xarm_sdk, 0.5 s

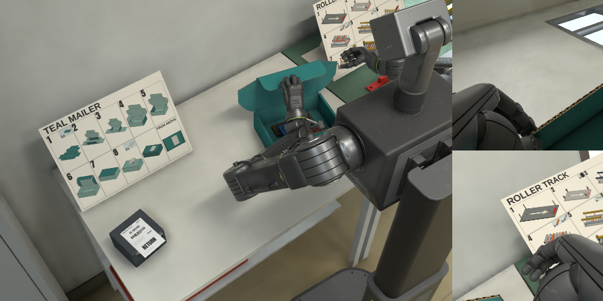R 551 -277 195, 58 68 -46, 76 -65 0, 40, tips 13 13 104, 17 65 106, 3 66 105, -11 66 102, -23 68 92. L 533 -54 229, 90 -40 -15, -14 7 -99, 0, tips 13 -34 103, 17 -44 104, 7 -45 104, -11 -44 102, -23 -42 92. Base. Camera -485 723 1391, 58 -29 -76, -50 -86 -5
right.set_servo_cartesian([551.5, -277.2, 194.9, 179.9, -62.8, 49.5])
right.set_gripper_position(419)
right.move_thumb(12.5, 13.2, 104.5)
right.move_index(17.3, 65.3, 105.6)
right.move_middle(3.4, 65.7, 105.0)
right.move_ring(-10.8, 65.7, 102.0)
right.move_little(-22.8, 67.6, 92.1)
left.set_servo_cartesian([533.2, -53.8, 229.3, -98.9, 0.4, -114.0])
left.set_gripper_position(0)
left.move_thumb(12.9, -34.3, 103.2)
left.move_index(17.4, -43.7, 104.0)
left.move_middle(7.1, -44.7, 104.5)
left.move_ring(-10.9, -43.8, 101.9)
left.move_little(-23.1, -42.1, 91.6)
base.move(0.0, 0.0, 0.0)

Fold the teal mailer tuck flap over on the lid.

right.set_servo_cartesian([552.1, -277.7, 194.5, 180.0, -62.8, 49.5])
right.set_gripper_position(420)
right.move_thumb(12.6, 13.0, 104.5)
right.move_index(17.3, 65.4, 105.6)
right.move_ring(-10.8, 65.8, 102.0)
right.move_little(-22.8, 67.7, 92.1)
left.set_servo_cartesian([538.7, -55.9, 253.8, -114.5, -0.1, -114.1])
left.move_thumb(17.8, -65.4, 85.2)
left.move_index(16.3, -30.8, 98.1)
left.move_middle(4.1, -34.4, 99.4)
left.move_ring(-9.9, -39.3, 99.7)
left.move_little(-23.5, -41.1, 91.4)
base.move(0.1, 0.0, 0.0)
